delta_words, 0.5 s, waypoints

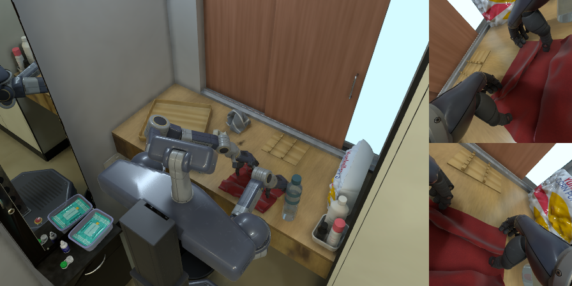R 259 1423 1068, -1 100 0, 82 1 58, 66, tips 15 6 124, 21 87 125, 4 87 125, -13 88 122, -28 90 109. L 133 1422 1188, -1 100 -1, -97 -1 -26, 66, tips 15 -7 124, 21 -88 126, 4 -87 125, -12 -87 122, -28 -90 109. Base. Camera 2235, -1 72 70, 100 1 0

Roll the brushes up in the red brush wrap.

R right 1 down 3 tipaway 0 close 9t500506500i500496500m500497500r500495500l500495500 L right 1 down 3 close 10t500495500i500505500m501505500r500505500l500505500 B500500501
